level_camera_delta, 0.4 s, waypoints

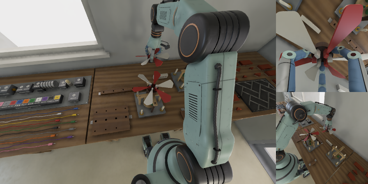R 104 442 556, 0 100 0, -95 0 -33, 54, tips 0 -35 146, 31 19 146, -29 18 146. Base. Camera 671, 0 86 51, 100 0 0

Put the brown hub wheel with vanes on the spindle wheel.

R603475501501535500485t500514496i482487494m517490494
